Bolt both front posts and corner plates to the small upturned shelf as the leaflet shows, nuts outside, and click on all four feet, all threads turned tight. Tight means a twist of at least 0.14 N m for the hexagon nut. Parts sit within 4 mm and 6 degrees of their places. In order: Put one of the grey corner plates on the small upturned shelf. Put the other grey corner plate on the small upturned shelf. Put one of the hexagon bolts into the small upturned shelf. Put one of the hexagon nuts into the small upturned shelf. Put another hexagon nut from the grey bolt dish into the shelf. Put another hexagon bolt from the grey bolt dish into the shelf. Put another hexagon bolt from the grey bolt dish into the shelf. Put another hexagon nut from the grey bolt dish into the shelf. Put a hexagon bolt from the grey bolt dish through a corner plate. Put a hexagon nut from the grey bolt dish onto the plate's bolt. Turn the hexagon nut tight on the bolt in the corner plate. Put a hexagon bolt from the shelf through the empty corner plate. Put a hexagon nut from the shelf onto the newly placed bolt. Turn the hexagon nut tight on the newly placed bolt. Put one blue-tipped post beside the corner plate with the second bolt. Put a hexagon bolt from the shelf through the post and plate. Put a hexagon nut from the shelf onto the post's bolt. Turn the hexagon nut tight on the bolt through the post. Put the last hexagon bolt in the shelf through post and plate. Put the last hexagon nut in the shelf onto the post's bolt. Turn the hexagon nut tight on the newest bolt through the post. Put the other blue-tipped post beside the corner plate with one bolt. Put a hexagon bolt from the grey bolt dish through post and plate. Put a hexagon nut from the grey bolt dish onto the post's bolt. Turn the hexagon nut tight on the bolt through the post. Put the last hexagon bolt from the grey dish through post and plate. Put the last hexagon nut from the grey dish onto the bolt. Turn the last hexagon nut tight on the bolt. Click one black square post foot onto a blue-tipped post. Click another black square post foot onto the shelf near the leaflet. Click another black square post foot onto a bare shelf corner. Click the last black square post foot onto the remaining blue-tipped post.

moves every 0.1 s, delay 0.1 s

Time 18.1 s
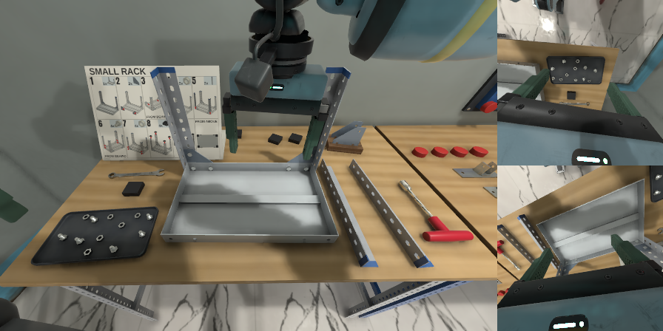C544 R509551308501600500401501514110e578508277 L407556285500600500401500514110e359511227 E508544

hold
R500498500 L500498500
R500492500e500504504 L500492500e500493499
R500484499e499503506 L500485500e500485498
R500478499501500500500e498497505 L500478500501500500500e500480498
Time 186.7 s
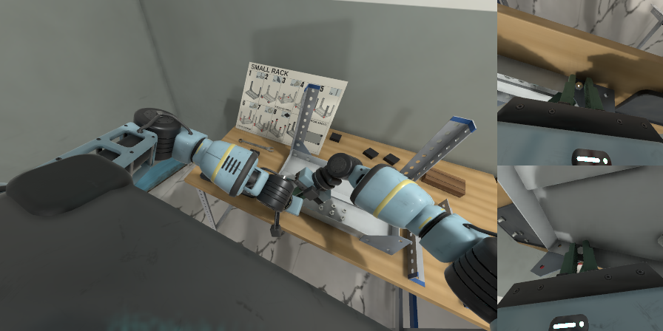C549 R534640332443582503574553459012e591577260 L532643327536588530414519547018e443570333 E528549

L500499499491501483500
L500500500501501501482
L500501501511500519500e535487509
L500502500518500533500
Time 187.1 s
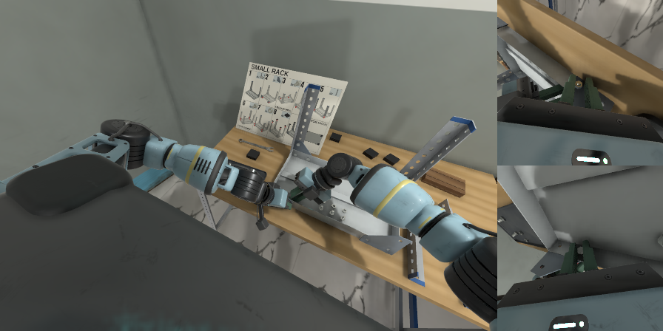C549 R534640332443582503574553459012e591577260 L532643327558579518423547543018e429574331 E528549

L499502501522500541500
L498502501523500543500e588486492
L498502501523501541500
L498501501520501535500
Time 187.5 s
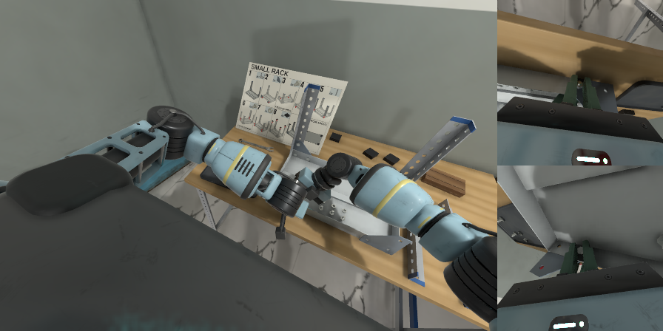C549 R534640332444583503575552459012e591577260 L532642327510589544413486548012e460567332 E528549

L498501501511500521500
L499501500501500504510
L500502500491500485506e472497514
L501501500483500470500
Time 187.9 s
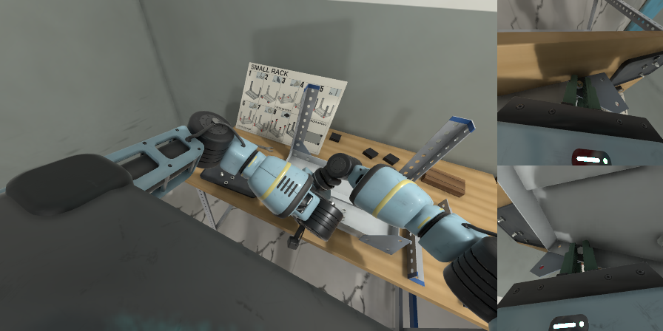C549 R534640333443582503574553459012e591577260 L531642328484579559423452542019e477567326 E528549

L501501499479500461500e422504521
L501499499477500457500
L502499499477500458500
L502499500479500461500e426518492
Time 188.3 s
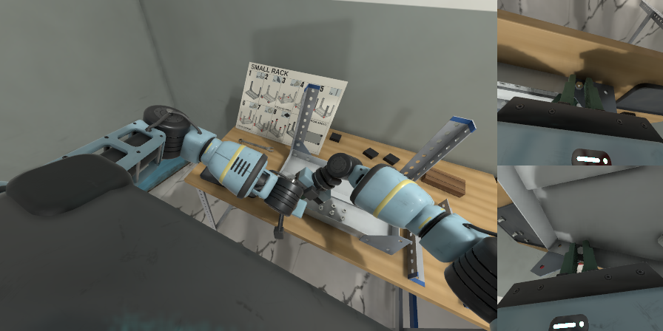C549 R534640332443582503574553459012e591577260 L532643327528589535413509548018e448569334 E528549

L501499500486500474500
L499499500495500490482
L500501500505500509500
L499502501514500525500
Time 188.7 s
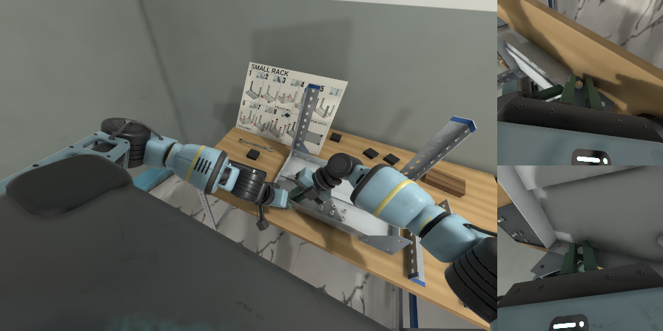C549 R534640332443582503574553459012e591577260 L532642327560578517424549542018e428574331 E528549

L499503501520501537500e571481508
L499503501523501543500
L498502501523500543500
L497502501522500540500e580495478
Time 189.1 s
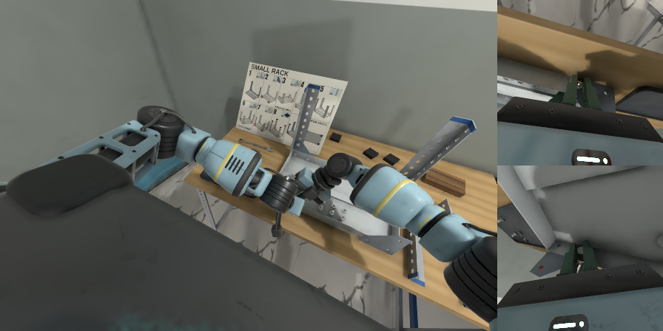C549 R534640332444583503575552459012e591577260 L532642327519590540413497549012e454567333 E528549

L498501501516501530500
L499501500507501515500
L499502500497500496510
L500502500488500478506
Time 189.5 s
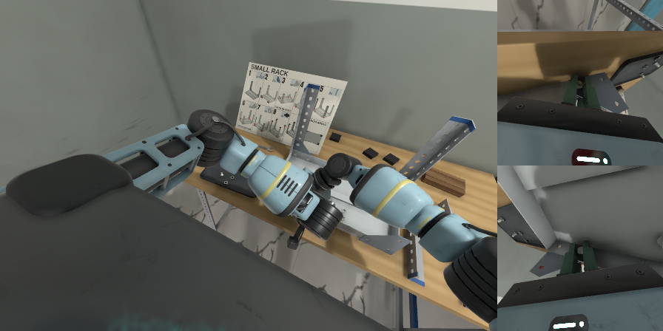C549 R534640332443582503574553459012e591577260 L531642328483578560424451542012e478566326 E528549

L501502500481500466500e433501523
L501500500477500459500
L501499499476500457500e411513508
L501499499478500459500
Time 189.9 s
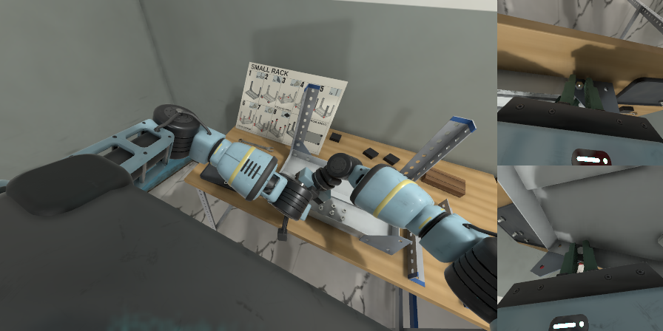C549 R534640332443582503574553459012e591577260 L532643327520590539413498548018e454568333 E528549

L502498500482500465500
L500499500489500480500
hold
L501500500
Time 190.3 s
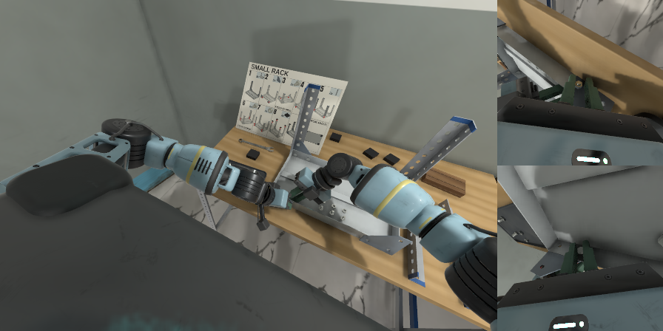C549 R534640332443582503574553459012e591577260 L532642327560578517424549542018e428574331 E528549

hold
hold
hold
L500501499501500501482
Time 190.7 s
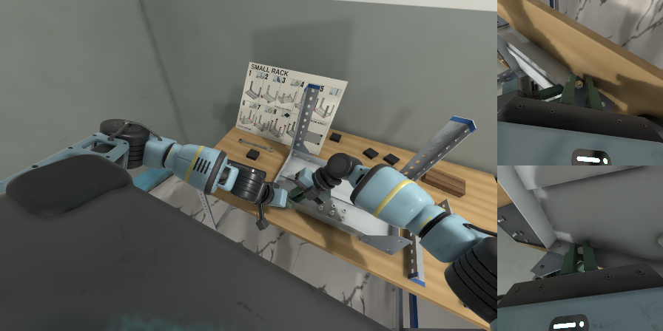C549 R534640332443582503574553459012e591577260 L532642327561578516424550542018e427574331 E528549

L500502499506500510500e519493505
L500503500512500521500
L499504500516500530500
L499504500517501532500e563486503
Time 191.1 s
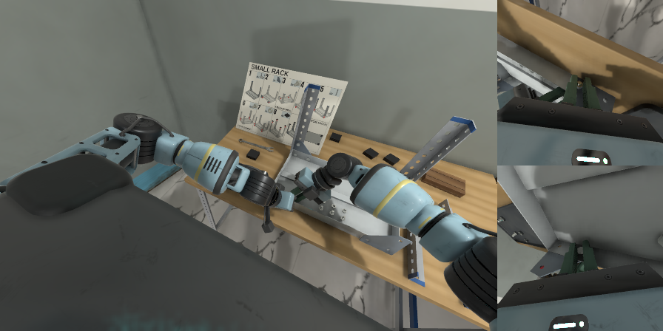C549 R534640332444582503575553459012e591577260 L532642327544586526416529546012e435572333 E528549

L499503500511501521500e543490500
hold
L499502500500500501500
hold
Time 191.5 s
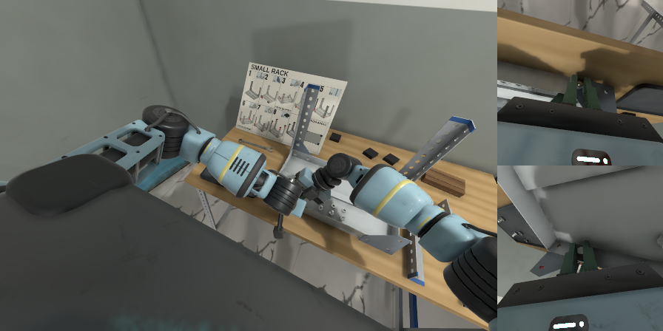C549 R534640332443582503574553459012e591577260 L532643327522590539413501549012e452568334 E528549

hold
L499503500506500512500
L498503500512500523500
L498503501516500531500e560496485
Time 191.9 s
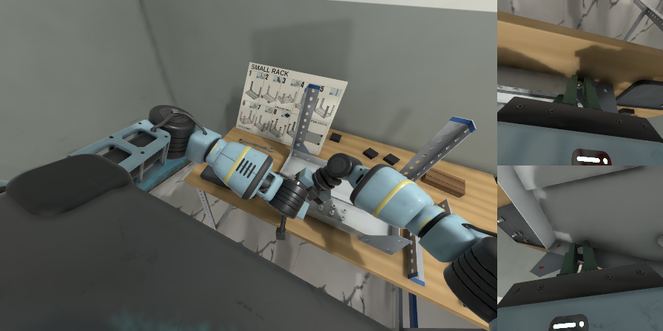C549 R534640332444582503574553459012e591577260 L532642328512589544413488548012e456567333 E528549

L497502501516501531500
L498502500510501521500
hold
L499502500500500501500
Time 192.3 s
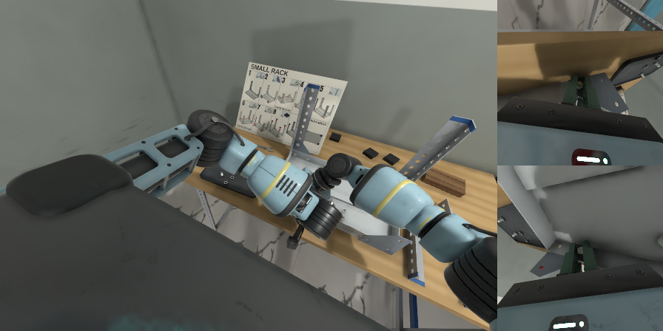C549 R533640332443582503574553459012e591577260 L531642328483578560424450542012e477566326 E528549

hold
hold
L499504500492500486510
L501504499483500470506e444499522
L502503499478500461500e423503521
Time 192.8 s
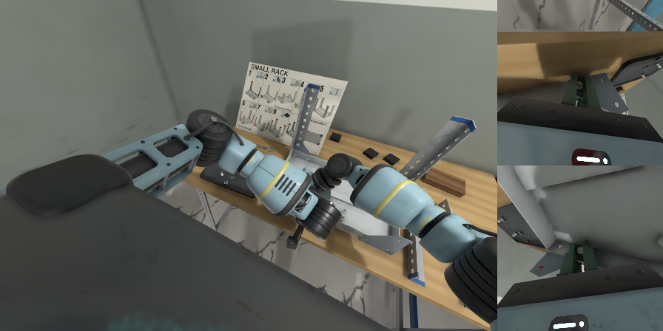C549 R533640332443582504574553459012e591577260 L531642328489581557421458544018e474567328 E528549

L503501499476500458500
L503498499477499457500e414516502
L501497499478499460500
L500496499485500472500
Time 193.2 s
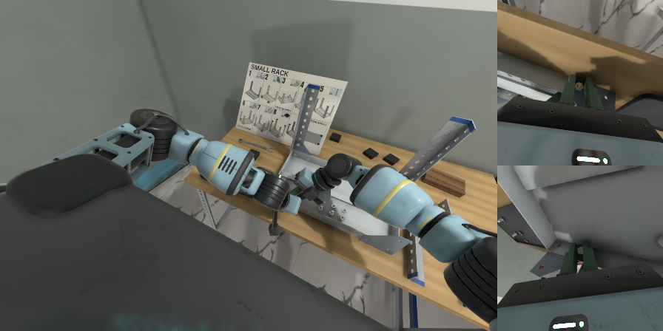C549 R534640332443582503574553459012e591577260 L532643327540587528415524547018e441571333 E528549

hold
hold
L500501500
L499502500501500501482
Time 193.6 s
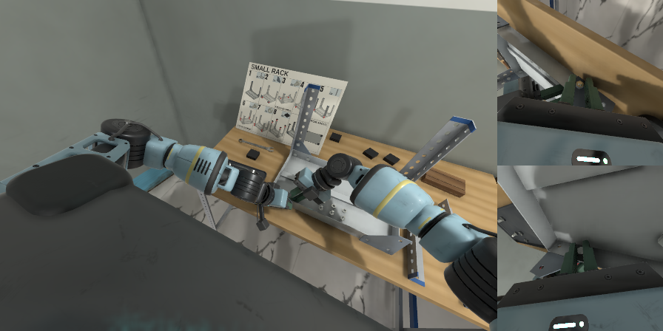C549 R534640332443582503574553459012e591577260 L532642327561578517424550542018e428574331 E528549

L499503500506500511500
L499504500511500522500e539487509
L499504500515500530500e557483509
L499503500517501531500e563486504
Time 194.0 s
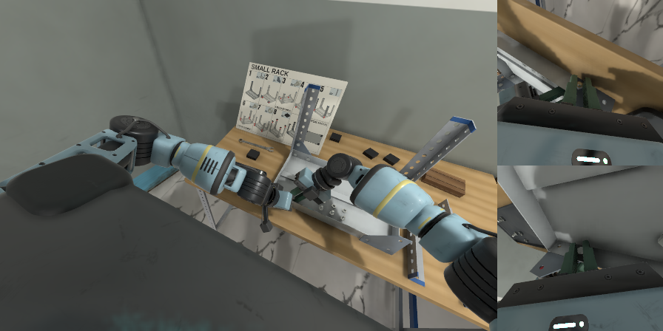C549 R534640332444582503574553459012e591577260 L532643327548584524418534545013e436572333 E528549

L499503500511501521500
L500503500504501508500
hold
hold
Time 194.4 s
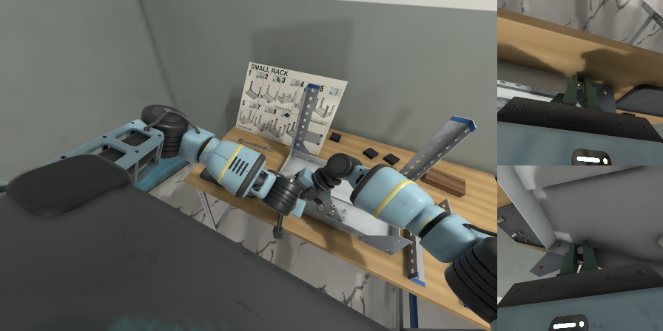C549 R534640332443582504574553459012e591577260 L531642327522590538412501548012e452567334 E528549

L499503500506500512500
L498503500512500524500
L498503501516500532500e562495483
L498502501516501532500
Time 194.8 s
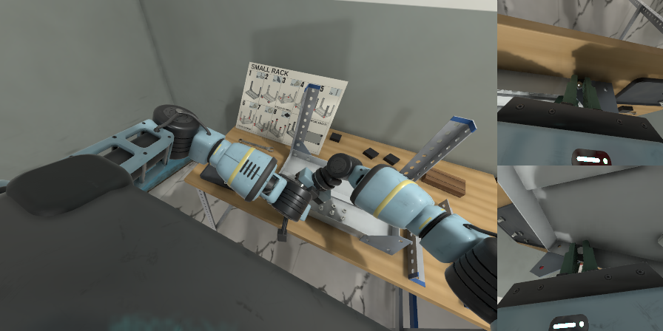C549 R534640332443582503574553459012e591577260 L531642327508588547414483547013e462567332 E528549

L498501500511501521500
L499501500
L500501500501500502500
hold
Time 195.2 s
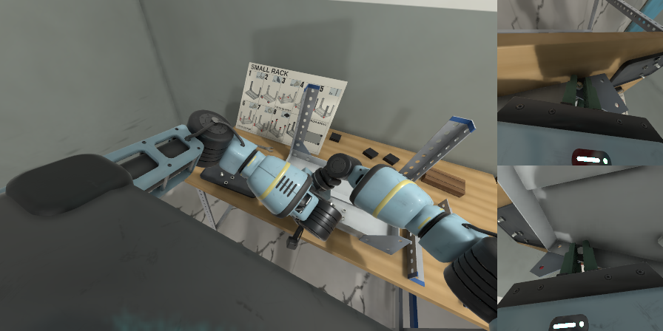C549 R534640332443582504574553459012e591577260 L531642328483578560423451542014e478567326 E528549

L500501500500500501500
hold
R500499500500500500510 L500501500500500501510
R500499500500500500506 L500501500500500501506
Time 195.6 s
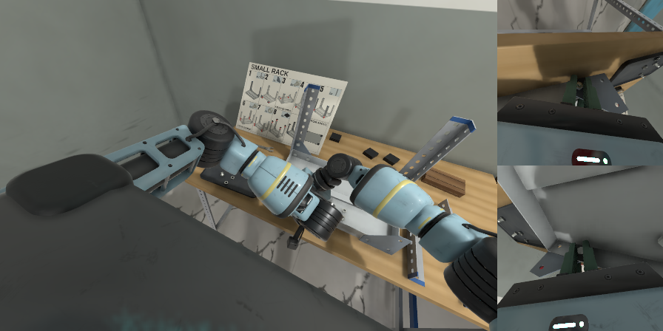C549 R534640332443582504574553459012e591577260 L531642328483578560424451542014e478567326 E528549

L500502499
hold
R502500500 L500502498
R507493502 L498497490
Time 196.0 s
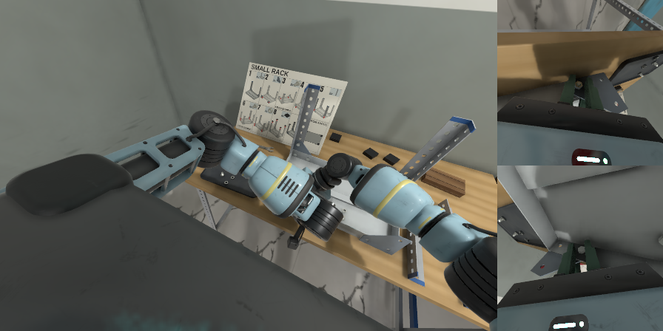C549 R534640333443582504574553459018e591577260 L531642328482578561424450541019e478567325 E528549

R513484504 L497490481
R515477505e510485501 L498480484
R513473505e509482502 L497475489e500485504
R504467503 L489473488500500500500e497479506
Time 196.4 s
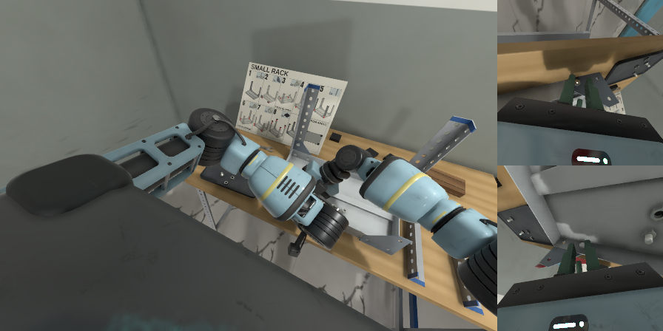C549 R539633334443582504574553459018e594573260 L530636322482578560424450542020e479565326 E528549

R492460499 L482474484e498474506
R485459495 L486484488e499481504
R484463494
R490477497
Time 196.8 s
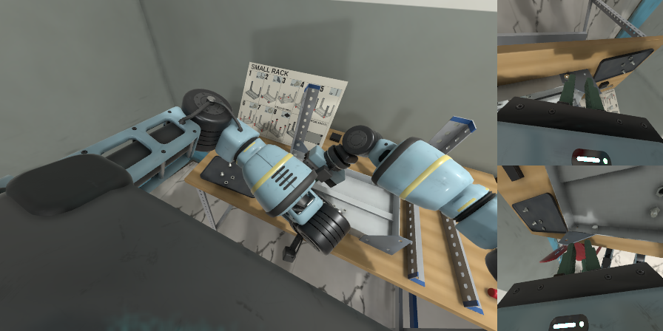C549 R536616333444582504575553459018e598565260 L525627317483578560424451542020e478556328 E528549

L500501500
hold
hold
hold
hold
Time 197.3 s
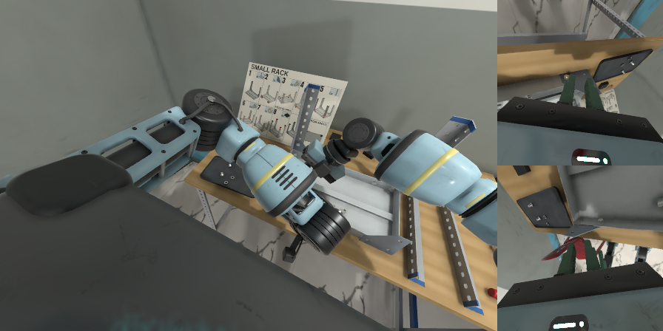C549 R534613332443582503574553459018e598563261 L525628317482578560424450542020e478556328 E528549

B500500496
B500500483
B500500465
B499501449
B499501439
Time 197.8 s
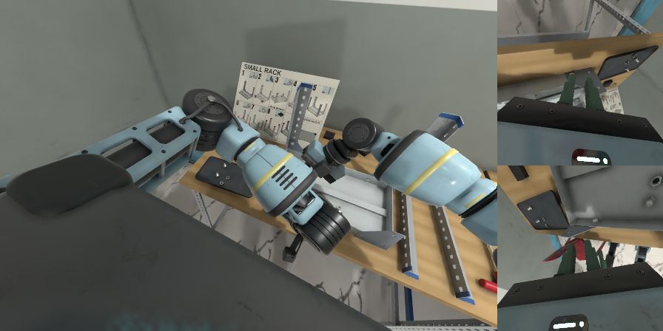C549 R534613332444582503575553459018e598563260 L525628317482578560424450542020e478556328 E528549

B499501436
B499500440
B500500449
B500500463
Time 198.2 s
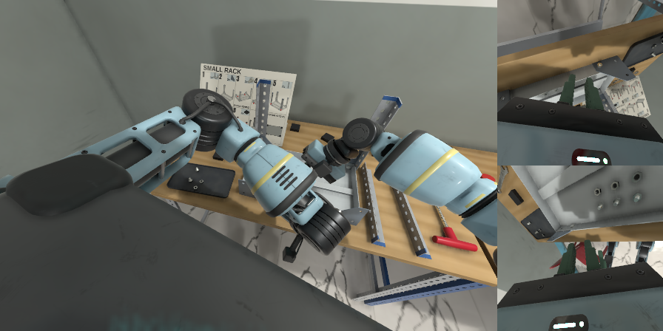C549 R534613332443582503574553459018e598563260 L525628317482578560424450542020e478556328 E528549

B500501481
hold
hold
hold
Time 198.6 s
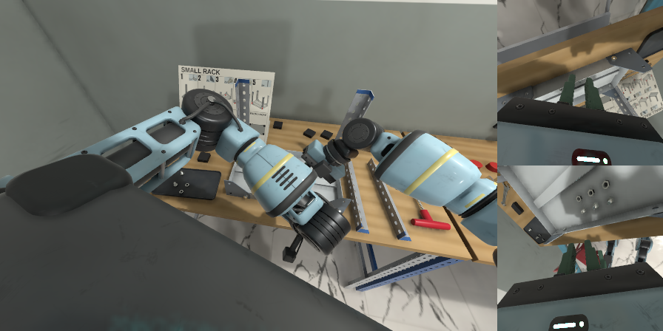C549 R534613332443582503574553459018e598563261 L525628317482578560424450542020e478556328 E528549

hold
hold
E488500
E463500
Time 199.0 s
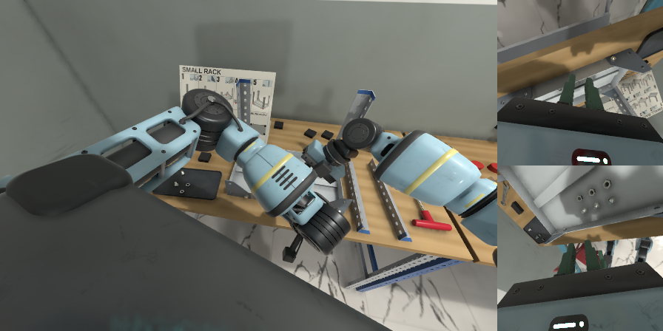C549 R534613332443582503574553459018e598563261 L525628317482578560424450542020e478556328 E528549

E434500
E416500
E420500
E444500
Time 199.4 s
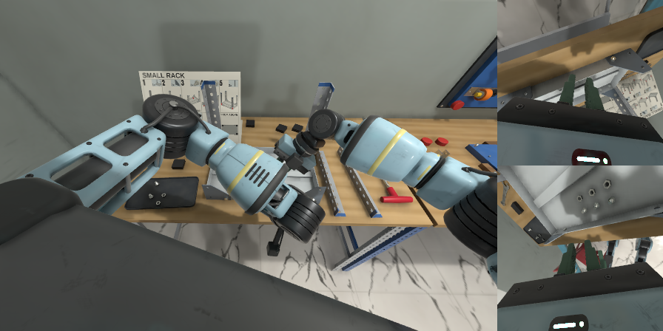C549 R511613337444582491582553476018e589563281 L505628320470578555417450525020e458556321 E516549

hold
hold
hold
hold
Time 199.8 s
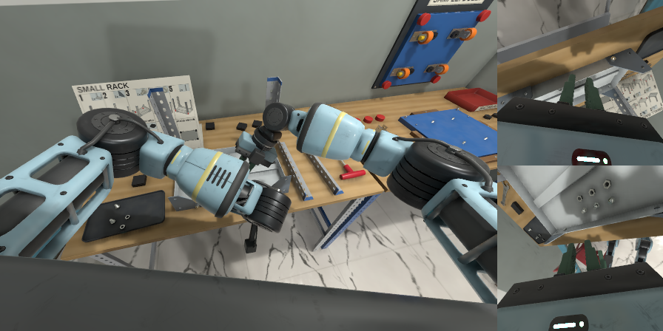C549 R490613337447582481585553492018e578563297 L488628319460578548414450508020e441556311 E505549

hold
hold
L496501488497508506503e509488501
L492501476494517513500e515483501
L491501473493520515500e515488500
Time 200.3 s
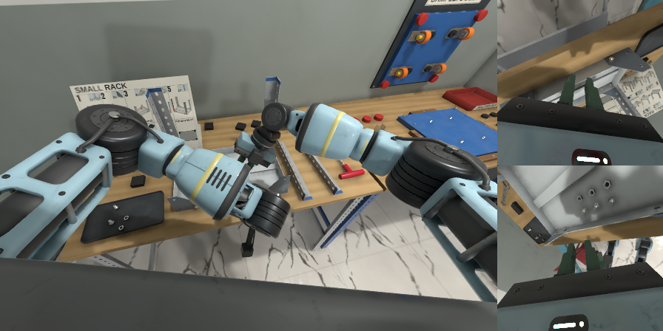C549 R490613337447582480585553492018e577563297 L486628316459577549418446516020e442554311 E505549

L491502475493520515500
L490504478492520514500
L489504482491520514500
L489505485491519513500
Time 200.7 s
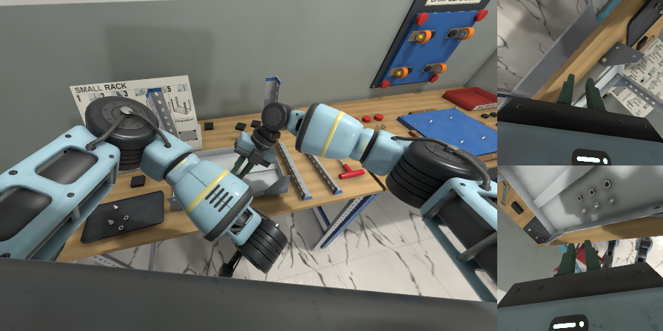C549 R490613337447582480585553492018e577563297 L482629306458574553441433545023e447551311 E505549

R499500503502500500503 L489506487491520513500
R497503517514502501500 L488506490490521511500
R495505531527505502500 L487506493489521510500e496489501
R497507532533506502500 L487505497489521508500e490485501
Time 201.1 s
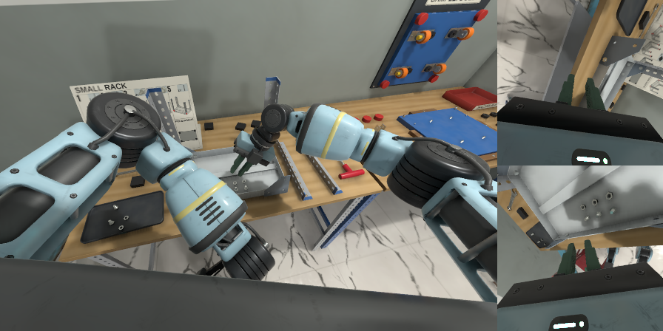C549 R489613342446584493584554498018e578562297 L477631301461574555471433569023e448550311 E505549

R501508526532505502500 L487504502489522505500e482483502
R506511515528505501500 L487501509490522500500e469478502
R510515504522506499500 L488498515491522496500e452480500
R511512499518508496500 L491491520494521491500e434485495
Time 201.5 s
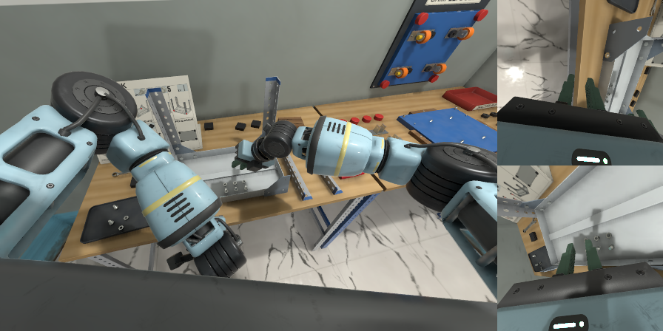C549 R490618351446577533584552515021e585562295 L472632303475581554499444583023e440542311 E505549

R511514496515511492500 L494487522496518488500e423494488
R510514495513514488500 L496483523499515486500e422500481
R511513496512516485500 L498479524502513485500e427503474
R510516495509516482500 L500476524503512484500e433506469
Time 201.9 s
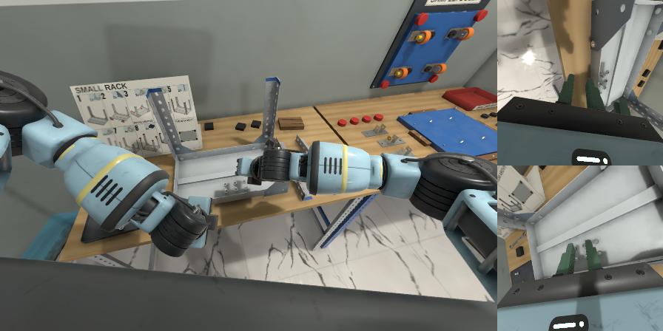C549 R495624349464574557592538510021e588566294 L469627312504585552511447584023e410538307 E505549

R508516496506514479500 L502472525505510483500e439507466
R506517497502511477500 L502469526506509482500e450504465
R503515498500509479500 L503465526507509482500
R501509499499505487500 L504462526509508483500
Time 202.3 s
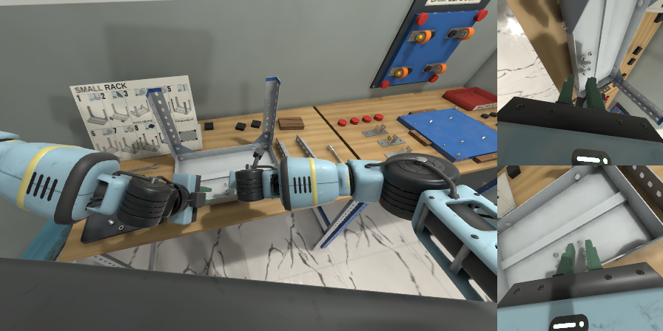C549 R498631348498575566599508493021e574569296 L470614323533577555509439579023e385540293 E505549

R501504499499502495500 L505461525509506484500
L506460524509506484500
L506462521509505485500
L503477513506503491500
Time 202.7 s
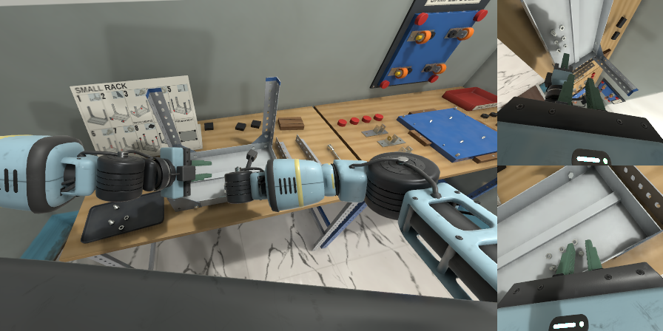C549 R498633347507576565599500490021e567569297 L472597334555558560501428569023e373539282 E505549

L501492504
hold
R500500500
hold
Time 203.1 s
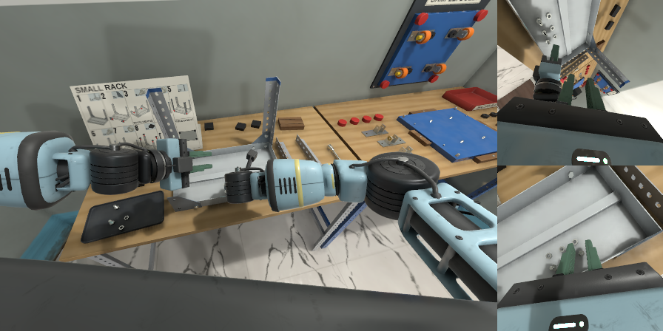C549 R498633347506576565599500490021e567569297 L473593335559553561498426567023e371540280 E505549

hold
R499500500
hold
R499500500
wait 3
R498509499
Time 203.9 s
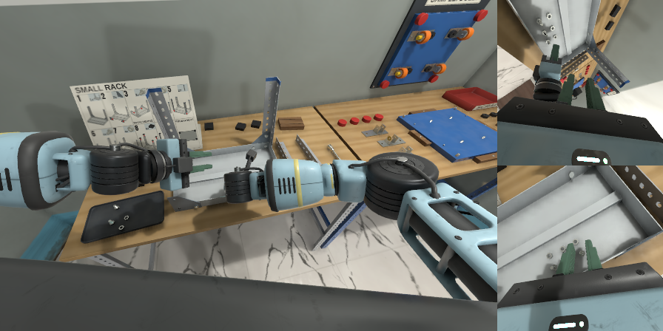C549 R498633347506576565599500490021e567569297 L473594335558554561498426567023e371540280 E505549

R497517499
R498518499
R500513500
R500508500
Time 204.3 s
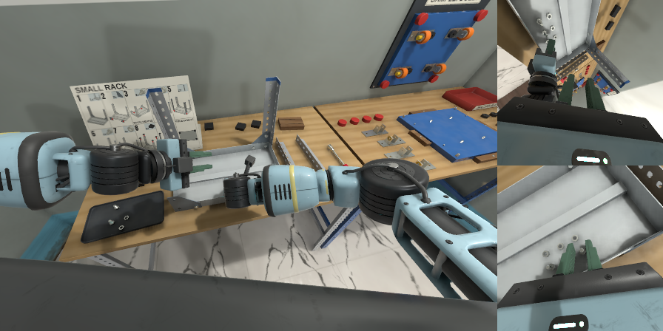C549 R497639347506576565600500490021e565573296 L473594335558554561498426567023e371540280 E505549

hold
hold
R500500500500500500479
hold
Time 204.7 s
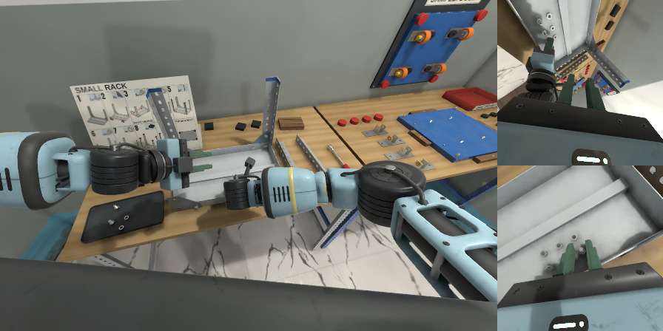C549 R497640347506576565599500490021e565574296 L473594335558553561498426567023e371540280 E505549

hold
hold
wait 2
R500488500502501502500
R501476499503502506500
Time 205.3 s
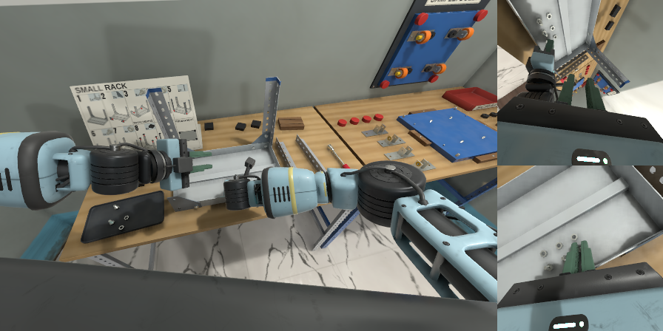C549 R497640347506576565599500490006e565574296 L473594335558554561498426567023e371540280 E505549

R502474498506503514500
R504478495509505521500 L504502500499501500500
R506480492510505526500 L523514497495508501500e518494520
R509479490509505528500 L542527494491513501500e533494535
